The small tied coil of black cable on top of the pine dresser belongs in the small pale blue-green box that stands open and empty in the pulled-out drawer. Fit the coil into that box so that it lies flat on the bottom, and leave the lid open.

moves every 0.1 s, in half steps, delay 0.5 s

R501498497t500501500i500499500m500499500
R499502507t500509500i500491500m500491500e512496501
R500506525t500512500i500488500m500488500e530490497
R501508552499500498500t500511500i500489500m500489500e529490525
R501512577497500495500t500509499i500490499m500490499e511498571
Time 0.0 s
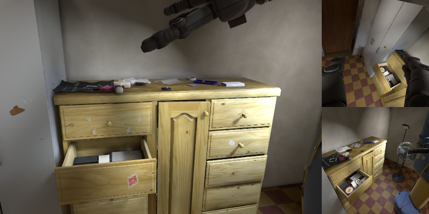C517 R500496374415536538526466590152t500408677i515590678m485590678e600388410

R498518597495500491500t500507499i500489499m500489499e497508613
R496520607494502489500t500506500i500489500m500489500e499514632
R498520606492502489500t500506500i500488500m500488500e506520642
R501520604493502488500t500507500i500488500m500488500e513526647
R504518600493502488500t500508500i500488500m500488500e521534648
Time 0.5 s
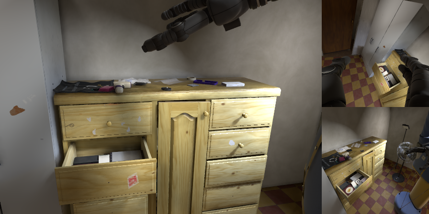C517 R500498382415537538526466590134t500421677i515577679m485577679e605387411

R504518600492502486500t500508500i500488500m500488500e527542647
R503518603491502487500t500509500i500488500m500488500e535548645
R504520605491504487500t500509500i500488500m500488500e541554639
R504520605492504486500t500509500i500490500m500490500e546562632
R505520602493502488500t500509500i500495500m500495500e551566625
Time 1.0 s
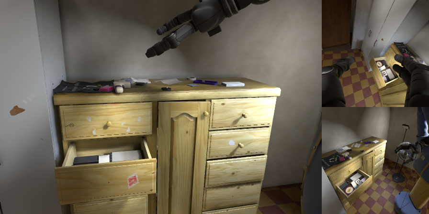C517 R499504412420548536523469592106t500431677i515560678m485560678e606391446

R507518601492502489500t500510500i500496500m500496500e548578627
R509518597492504489500t500512500i500498500m500498500e548582619
R510520599493504488500t500503500i500496500m500496500e554578600
R510520599493502488500t500511498i500489498m500489498e560572586
R511518601493502488500t500502500i500498500m500498500e562568578
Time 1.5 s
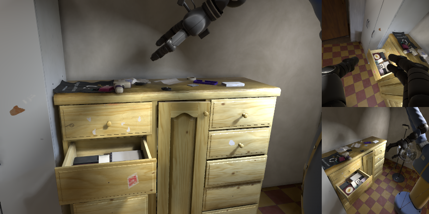C517 R500511444428561533522474594075t500445677i515543678m485543678e619407490

R512518603493504488500t500513498i500494499m500494499e558568569
R512520603493504488500t500499501i500506501m500506501e557566560
R514518602493504488500e555562552
R517518602494504489500e552560547
R517518602493504492500e552558542
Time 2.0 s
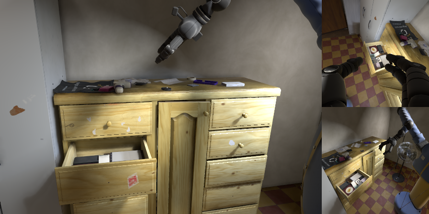C517 R502516469435570530521479595056t500457676i515536677m485536677e630423511

R517520602e553558540
R517522600499504498500e551558536
R517524600500504500500e549560533
R517522600e550560530
R517524600501504502500e547558529
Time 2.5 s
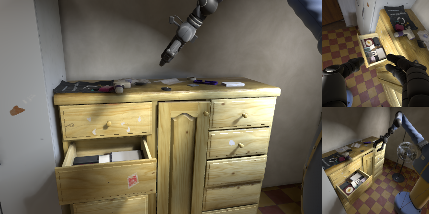C517 R505522498444579526521483596060t500458677i515540678m485540678e645439526

R517526600499504503500e543556525
R516530598498504501500e539554522
R516532598e533552519
R514534597501504502500e530550518
R514538597501504502500e525550516
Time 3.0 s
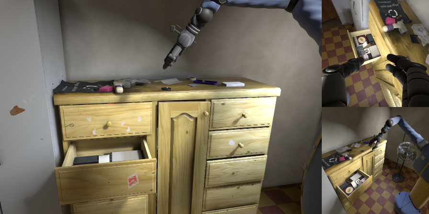C517 R510530530446580526524485596060t500458677i515541678m485541678e660456536

R514542593e519546515
R513546591501502502500e517544514
R511552587e512542514
R509558584501502502500
R508560573
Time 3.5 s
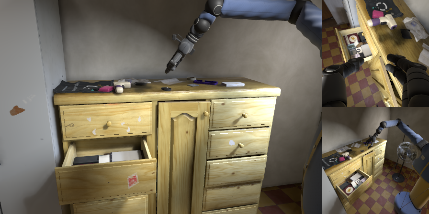C517 R514539555446580526526487596060t500458677i515541678m485541678e667466540

R503556555e494546514
R499544537
R500530521
R500514509
R502504499
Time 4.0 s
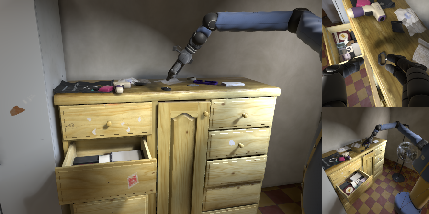C517 R517556582446580526528487595060t500458677i515541678m485541678e670478544

hold
hold
hold
hold
hold
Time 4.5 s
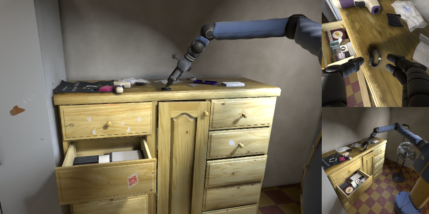C517 R516564589446580527528487595060t500458677i515541678m485541678e669483545

R499494494
R501494493
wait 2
Rt500502500i500498500m500498500
R498498496t500505499i500497499m500497499
R496502497t500501500i500499500m500499500
R495504498t500507499i500495499m500495499
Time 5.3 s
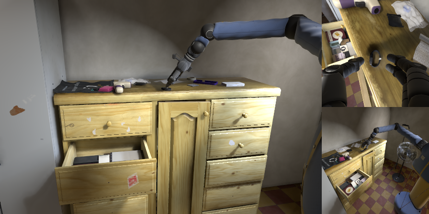C517 R516564588446580527528487595060t500458677i515541678m485541678e670484545

R496506500500502500500t500500501i500500501m500500501
R497506499t500506499i500495500m500495500
R497504499t500498500i500500501m500500501
R496504497t500499500
R496506497i500501500m500501500
R497508499
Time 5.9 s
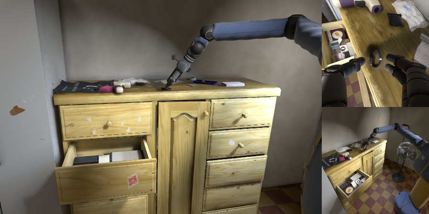C517 R515565589446580527528487595052t500462676i515537678m485537678e669484545

R499508498
R501506497
R501506497
R500506496
R500506496
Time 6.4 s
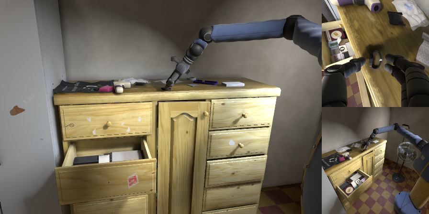C517 R514567589446580527529487595052t500462676i515537678m485537678e667484546

R500506496
R501496497
hold
R501496497
hold
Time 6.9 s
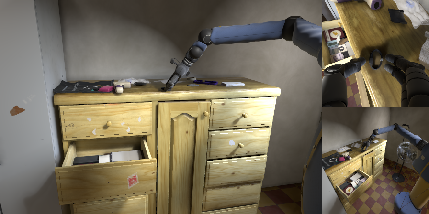C517 R514570590446580527529487595052t500462676i515537678m485537678e667486546

hold
hold
Rt500503500i500497500m500497500
Rt500512500i500488500m500488500
Ri500488500
Rt500513500i500488500m500488500
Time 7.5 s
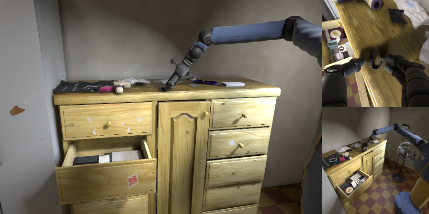C517 R514570590446580527529487595052t500462677i515537678m485537678e667486546

Rt500504499i500498500m500499500
Rt500505498i500496499m500496499
Rt500507497i500495498m500494498
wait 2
Rm500494499
Ri500499500m500493499
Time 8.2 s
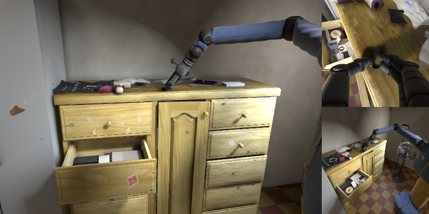C517 R514570590446580527529487595030t500472677i515524678m485526678e667486546

hold
hold
R496488493
R494474489
R486454483t500505499
R479440473500502500500t500502500i500502501m500495499
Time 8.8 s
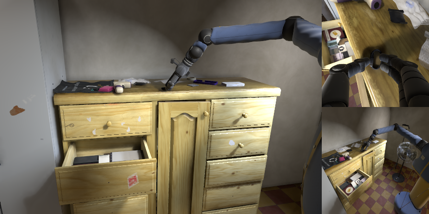C517 R514570590446580528529487595026t500474676i515519676m485526678e667486546

R465430455498504501500
R454432441496504502500i500502501e459460492
R444438430495508503500
R439448421490514503500
R436462414488516504500
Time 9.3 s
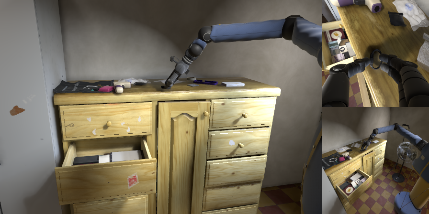C517 R513566588446580527529487595025t500475676i515519676m485526678e666484546

R436474412489518506500t500504499m500495498e432474491
R436484410488518507500i500499499m500494498e431476490
R435488408488518507500t500505498e428480489
R435496408488518507500t500506498i500498499m500493498e424486489
R433504409488518507500t500507498e421490488
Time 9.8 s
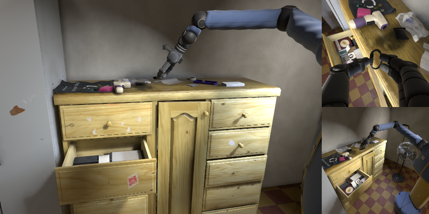C517 R500550573446580527536492593027t500474676i515521677m485526678e654473544

R431514414489518508500m500492498e418496487
R431524419489516508500i500498500e415504486
R431536423488516507500e413512486
R433546430488518507500
R433560439488518507500m500490497
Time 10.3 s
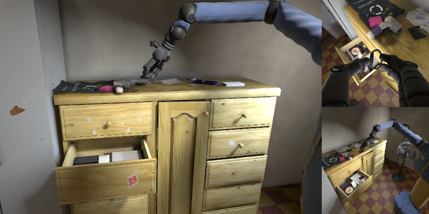C517 R482546549447580527551505586026t500474676i515519677m485525678e635466540

R435568446489518508500
R438576456489518508500
R443582465488518507500e426550490
R448588476488518502500
R451592481486518499500
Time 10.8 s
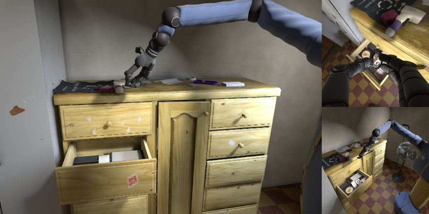C517 R461557527447580527565519573024t500475676i515517676m485526678e606467535

R455592488481518490500
R459590491477518483500
R459590492478518480500
R464592492479518477500e406560453
R466592491480518476500
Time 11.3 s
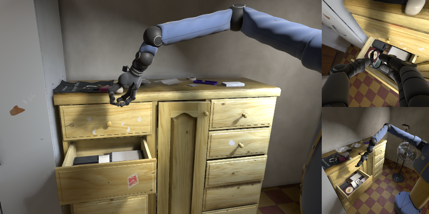C517 R445580517449582526576529558024t500475676i515517676m485526678e585480531

R468594492482516475500
R472602495485512472500t500505499i500501500m500491497
R475602495487508471500i500500499m500490497
R481590494489504476500i500501500m500491497
R486576496490500481500t500506498i500499500
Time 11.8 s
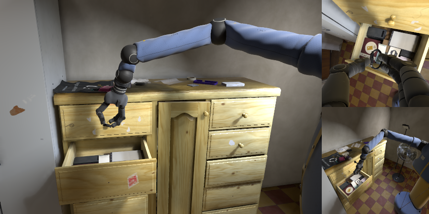C517 R435604516466593516588525540024t500475676i515517676m485526678e567493523

R492570498493500483500t500507498
R494570494497500490500t500506499i500500501
R496564493t500506498
R501550497502500499500
R504532498t500504499i500502500m500493498
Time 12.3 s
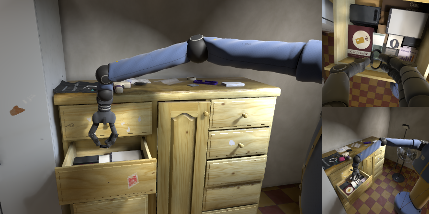C517 R428634515493600503596506528025t500474676i515518676m485525678e537517498

R502512495t500502499i500502500m500494498
hold
Rm500495499
Rt500504499i500501500
hold
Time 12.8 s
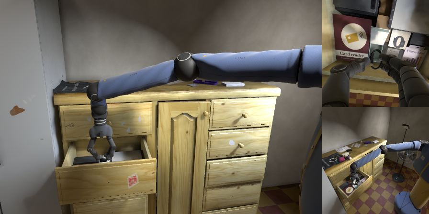C517 R427650514500600499596500528024t500474677i515518677m485525678e529530486

hold
R508498498
R509498500
hold
hold
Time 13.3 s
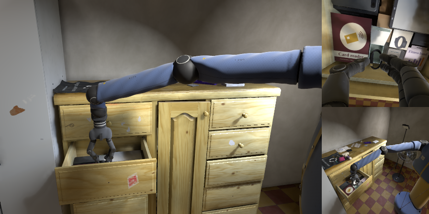C517 R426652514500600500596500528027t500473677i515520677m485525678e528531485

R503508494
R502522492500498500500
R502534492500496500500
R502540495502494499500
R503542494
